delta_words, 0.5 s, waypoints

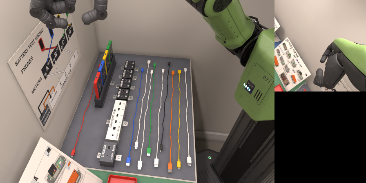R -93 182 306, -4 100 -1, -93 -4 -36, 10, tips 17 29 106, 18 64 108, 6 43 74, -10 40 66. Base. Camera 824, 0 73 69, 100 0 0

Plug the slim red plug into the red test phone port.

R left 86 down 155 away 13 tipnear 8 cw 8 tipright 9 open 1t500500500m500500501r500500500
